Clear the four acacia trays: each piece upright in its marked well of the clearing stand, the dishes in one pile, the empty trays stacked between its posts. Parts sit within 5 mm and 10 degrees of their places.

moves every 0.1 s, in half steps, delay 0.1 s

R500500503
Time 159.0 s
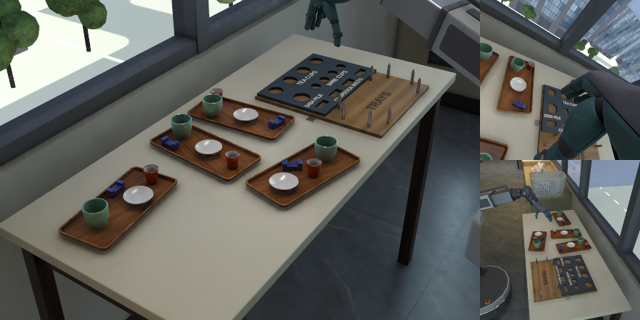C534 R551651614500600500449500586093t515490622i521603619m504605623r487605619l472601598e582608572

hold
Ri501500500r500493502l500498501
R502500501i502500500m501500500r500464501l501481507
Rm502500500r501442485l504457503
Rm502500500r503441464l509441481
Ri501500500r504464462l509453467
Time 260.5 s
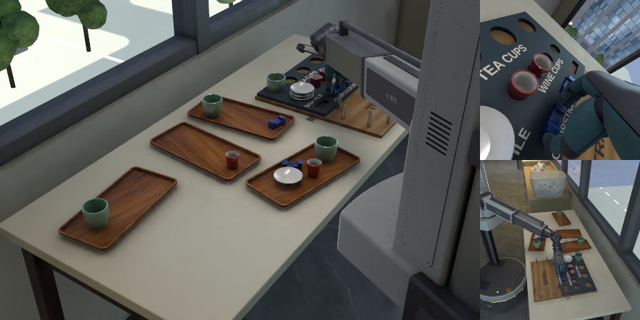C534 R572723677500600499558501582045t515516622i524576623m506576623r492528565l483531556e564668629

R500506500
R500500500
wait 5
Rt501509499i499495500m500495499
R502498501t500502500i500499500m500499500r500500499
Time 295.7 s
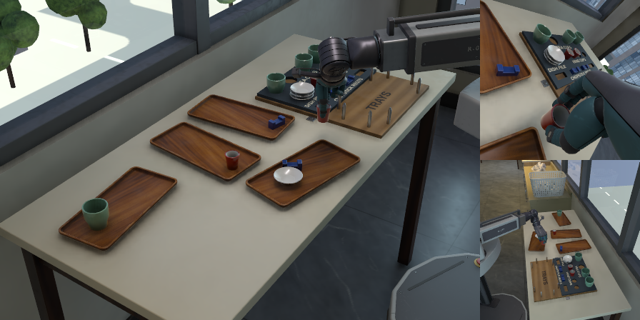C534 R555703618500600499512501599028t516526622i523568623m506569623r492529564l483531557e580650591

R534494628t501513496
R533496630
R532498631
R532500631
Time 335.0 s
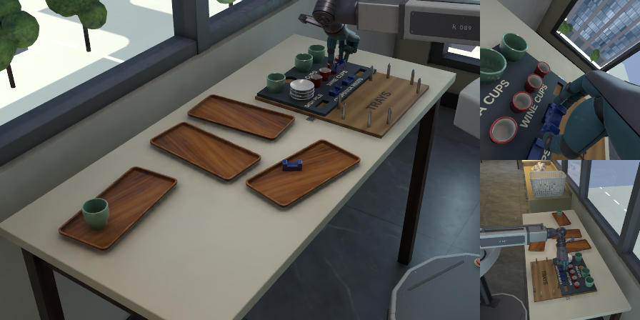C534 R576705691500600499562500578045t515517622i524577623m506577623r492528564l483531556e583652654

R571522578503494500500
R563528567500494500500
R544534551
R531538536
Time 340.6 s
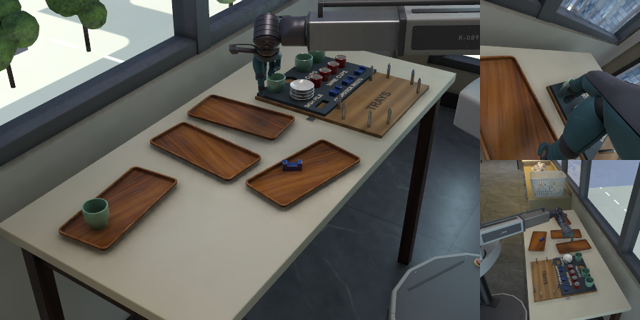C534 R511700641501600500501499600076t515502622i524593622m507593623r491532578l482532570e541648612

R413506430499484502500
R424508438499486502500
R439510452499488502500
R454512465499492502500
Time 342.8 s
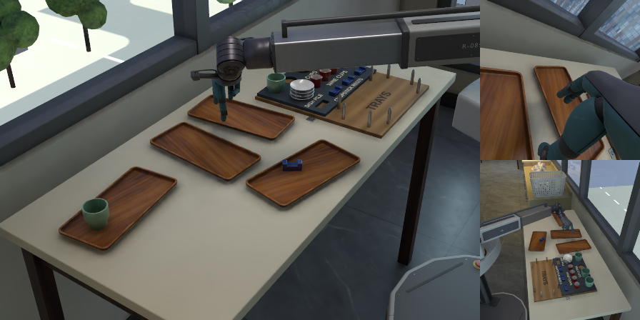C534 R486706619500600500486500599076t515502622i524593622m507593623r491532578l482532570e518653591

B489526500
B488530500
B487534501
B486538501
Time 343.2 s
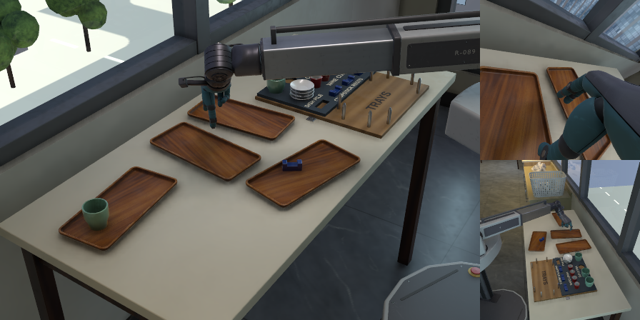C534 R479706610500600500486500599076t515502622i524593622m507593623r491532578l482532570e511653582

B485541500
B483543500
B482545501
B482547501
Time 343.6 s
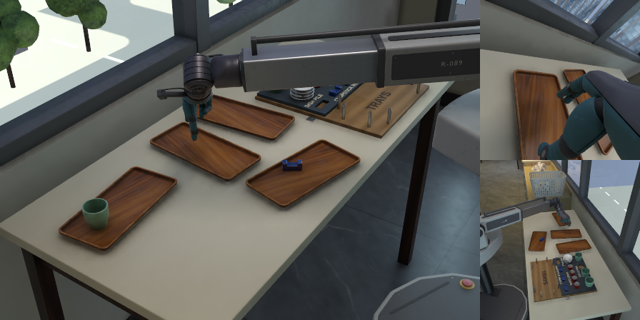C534 R467706595500600500486500599076t515502622i524593622m507593623r491532578l482532570e500653567

B482548501
B481550501
B480550501
B480550501
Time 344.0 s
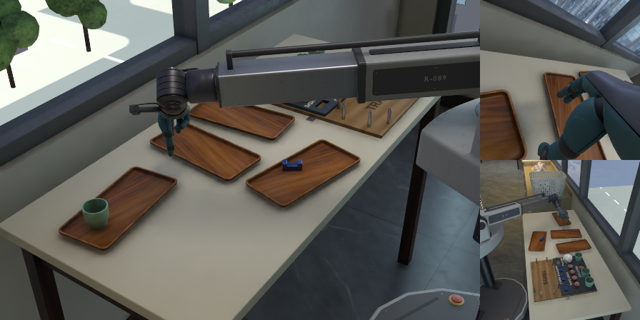C534 R451706574500600500486500599076t515502622i524593622m507593623r491532578l482532570e483653544

R502498504 B481550500
B481549500
B481548501
B482546501
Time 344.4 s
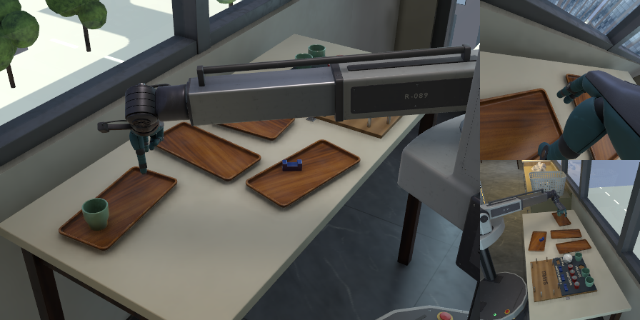C534 R439706558500600500486500599076t515502622i524593622m507593623r491532578l482532570e472653531

B483544501
B484541501
B486538501
B487535500
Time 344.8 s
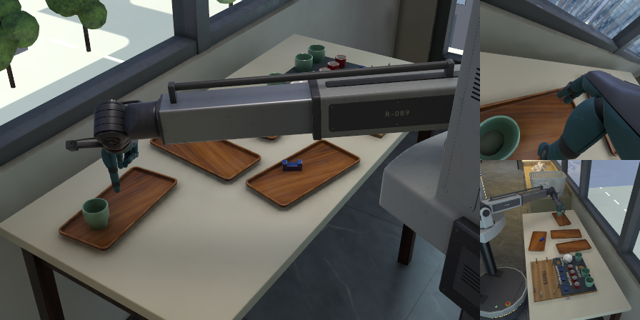C534 R426706539500600500485500599076t515502622i524593622m507593623r491532578l482532570e457653511

B488532500
B489528500
B490524501
B492520501
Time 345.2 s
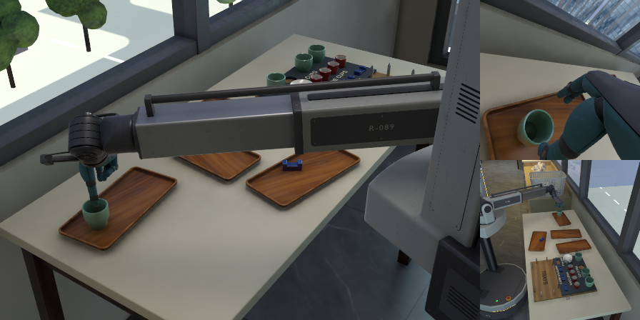C534 R418706529500600500485500599076t515502622i524593622m507593623r491532578l482532570e451653502

B494515500
B496510500
B498506500
hold
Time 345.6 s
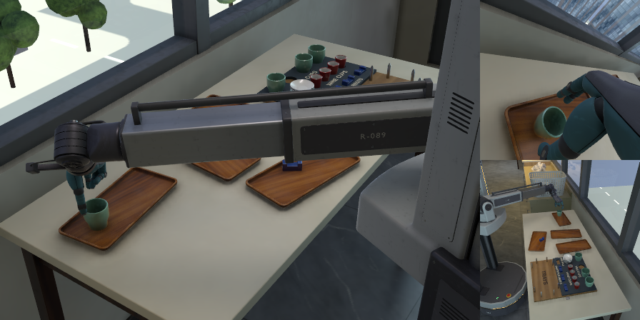C534 R413706523500600500485500599076t515502622i524593622m507593623r491532578l482532570e447653496

hold
hold
hold
R502490504
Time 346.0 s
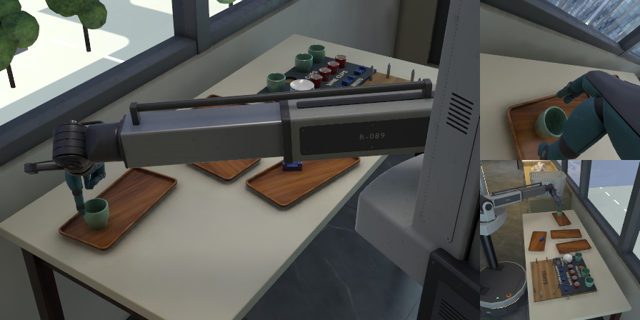C534 R413706523500600500485500599076t515502622i524593622m507593623r491532578l482532570e446653496

R506480509
R513480520500502500500
R518492526
R516508522
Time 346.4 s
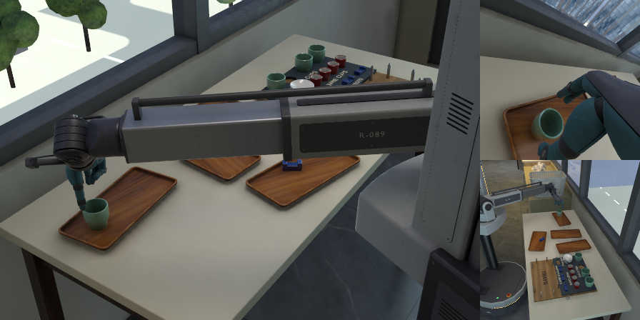C534 R414703525500600500486500599076t515502622i524593622m507593623r491532578l482532570e447651497

R512522517
R507526510500502500500
R502524507
R500512503
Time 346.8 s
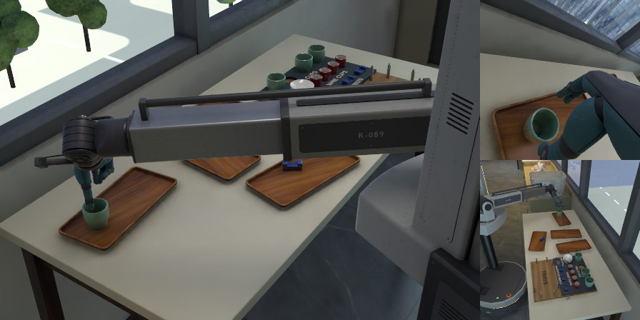C534 R417706528500600500486500599076t515502622i524593622m507593623r491532578l482532570e449654500

hold
hold
R500510503t500503500i499496501m500496500
R500522503t500507500i499493501m500493500
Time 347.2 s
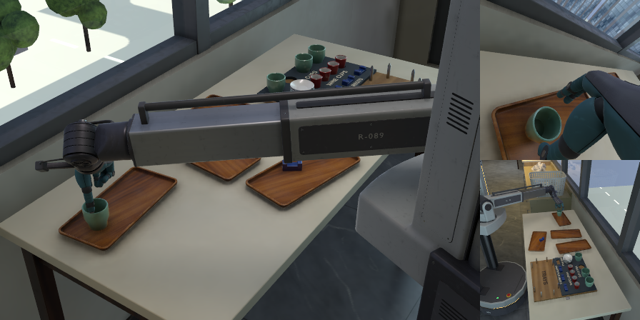C534 R417708528500600500487500599076t515502622i524593622m507593623r491532578l482532570e449655500

R500530503500498500500t500510500i500490501m500490500
R500530503t500507500i500495500m500495500
R500528503t500501500i500497500m500496500
R502524501t500499500i500498500
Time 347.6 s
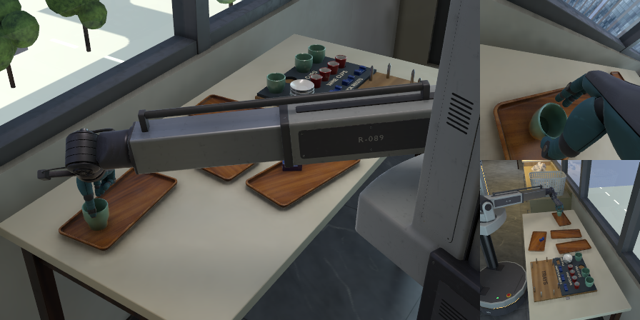C534 R417714528500600500486500599058t515511622i524584623m507584623r491532578l482532570e449660500

R502518501t500501500
R500512503i500501500
Rt500503500i500499500m500497500r500500499
Rt500509499i500496500m500494499r500499496l501499497
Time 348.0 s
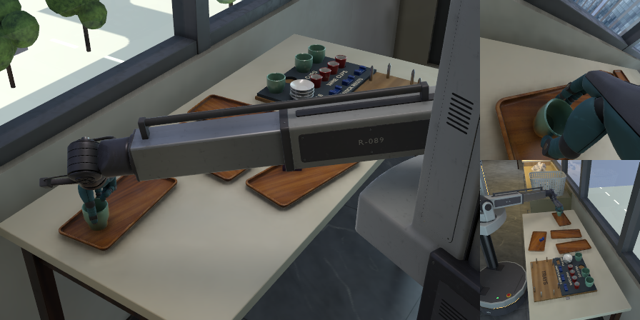C534 R417718528500600500486500599056t515512622i524582623m506583623r491532578l482532570e449664500

Rt501513499i499493500m500492499
Rr500499496l502499496
Rt501513498i499494499m500491498r500499496l502500496
Ri500494500m500492499r500499496l502500496
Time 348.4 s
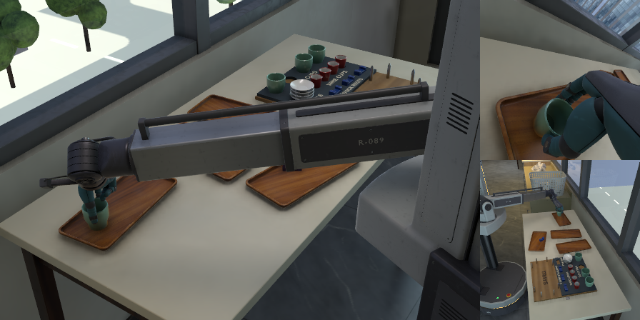C534 R417718528500600500486500599052t515514622i523580623m506580623r491531575l483531566e449664500

Rr500499496l501499496
Rr500499496l500499496
Rt500513498r500499496l500499496
R500498503r500499496
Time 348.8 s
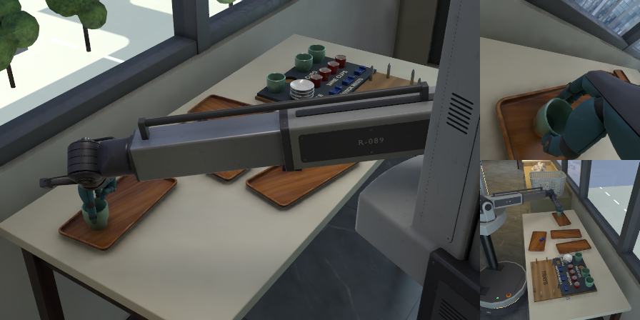C534 R417718528500600500486500599051t515514622i524580623m507580623r491529570l483530560e449664500

R500484503r500500496l500501498
R504470505r500500496
R511458516
R522452531r500500496
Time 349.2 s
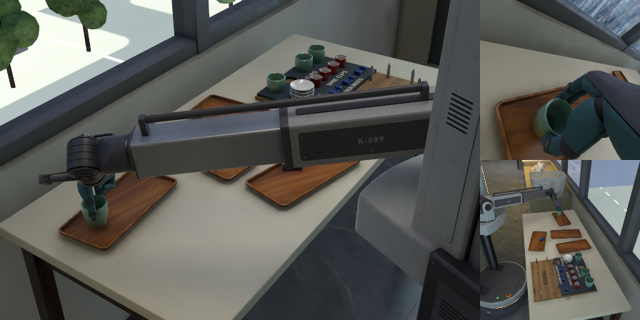C534 R417715528500600500486500599051t515514622i524580623m507580623r492529566l483531557e450661500

R534452551
R549458569
R561466586
R570472597
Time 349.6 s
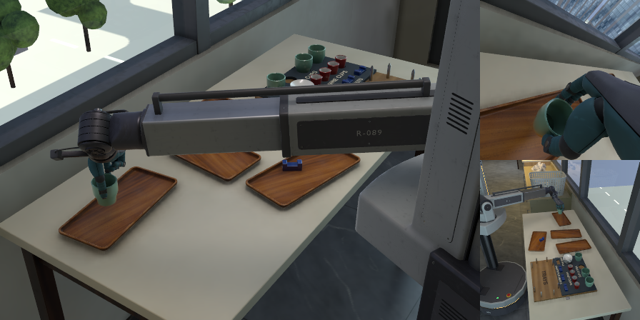C534 R424706538500600500486500599051t515514622i524580623m507580623r492529564l483531556e457653509

R572478604
R574484605
R574488605
R574490605
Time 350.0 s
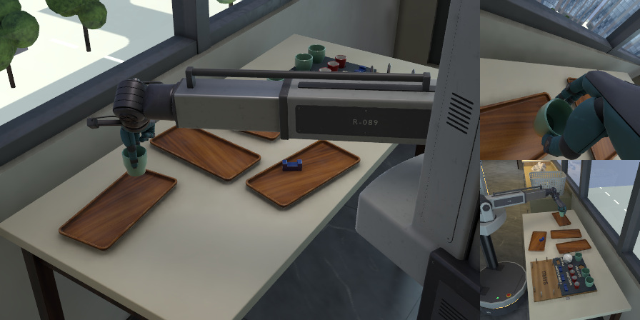C534 R439701559500600500486500599051t515514622i524580623m507580623r492529564l483531556e471649527

R575492606
R574494605
R575496606
R575496606
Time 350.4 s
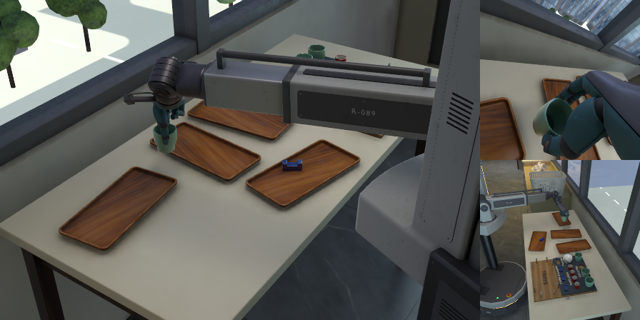C534 R455699581500600500486500599051t515514622i524580623m507580623r492529564l483531556e486647545

R575498606
R574500605
R574500605
R574500605
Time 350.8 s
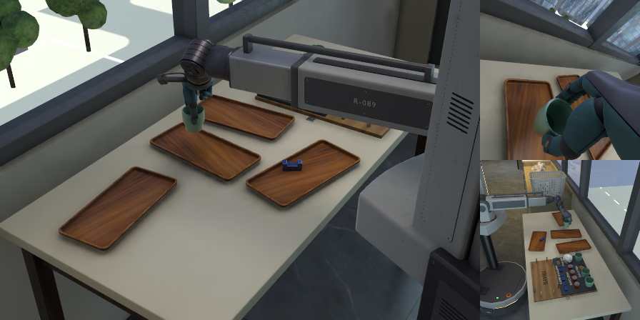C534 R471699604500600500486500599051t515514622i524580623m507580623r492529564l483531556e500647564

R575498606
R575500606
R574500605
R575500606
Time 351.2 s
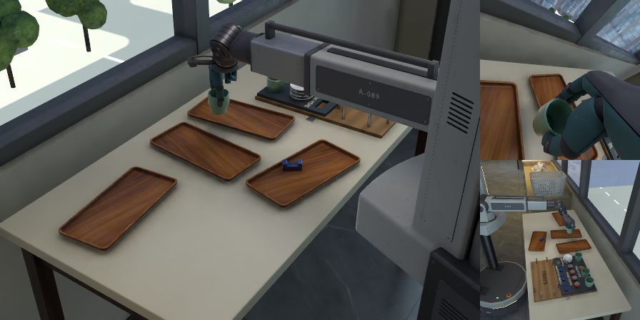C534 R489699629500600500486500599051t515514622i524580623m507580623r492529564l483531556e516647587

R575498603
R574498605
R575500606
R575500606
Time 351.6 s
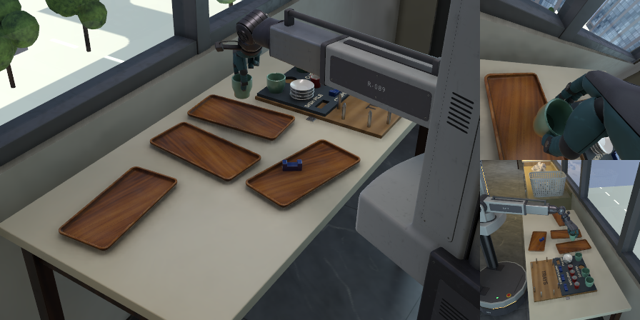C534 R505699652500600500486500599051t515514622i524580623m507580623r492529564l483531556e529647607

R575500603
R575498603
R574498605t502513498
R572500604
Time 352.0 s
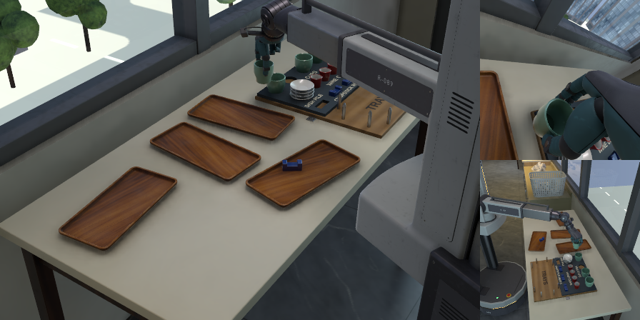C534 R519699671500600500486500599051t515514622i524580623m507580623r492529564l483531556e538647622

R568504596
R561506586
R550516570
R538528553
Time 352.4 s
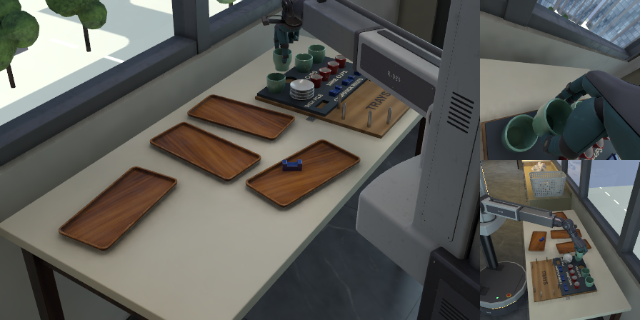C534 R533700692500600500486500599051t516514622i524580623m507580623r492529564l483531556e550648642

R526542535
R516548522
R507544510
R502530504t499513498
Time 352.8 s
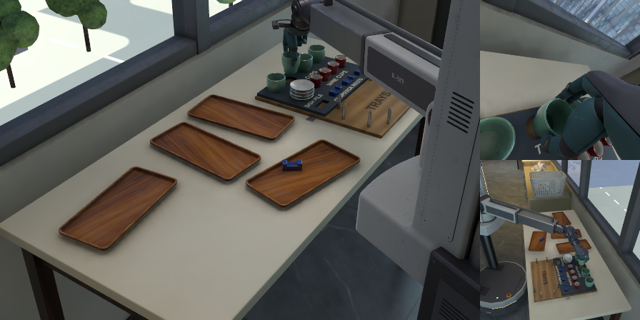C534 R540709701500600500486500599051t516514622i524580623m507580623r492529564l483531556e555657650

R500516500
hold
hold
hold
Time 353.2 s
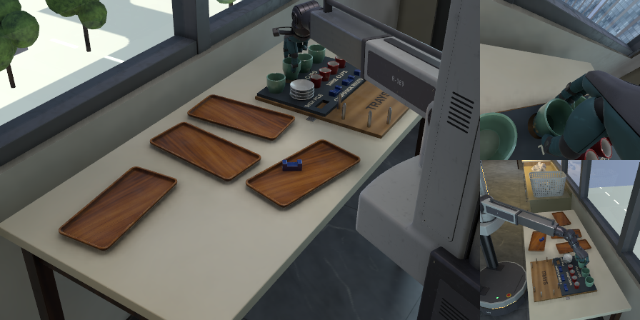C534 R540712701500600500486500599051t515514622i524580623m507580623r492529564l483531556e555659650

hold
hold
R501500498
R500500497
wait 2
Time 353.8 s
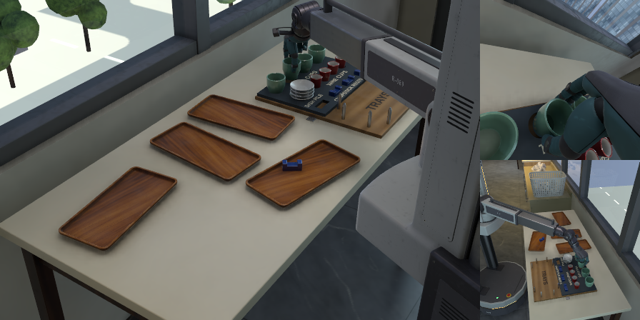C534 R540712700500600500486500599051t515514622i524580623m507580623r492529564l483531556e555659650

hold
R499500502
R496502499501500498500
R496506499502500497500
R497508500
R499508502
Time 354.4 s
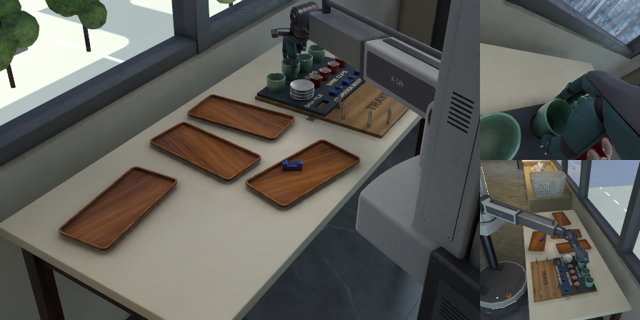C534 R539713700501600501486499599051t515514622i524580623m507580623r492529564l483531556e554660649

R500508500t502513498
R500508500
R502508501
R502510501
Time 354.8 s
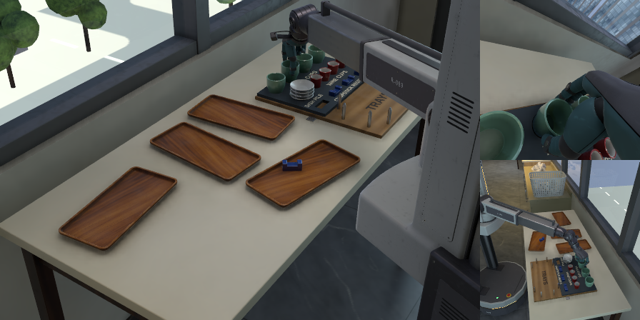C534 R539715700501600501486499599051t516514622i524580623m507580623r492529564l483531556e553661649

R500510500
R500506500
R500502500
hold
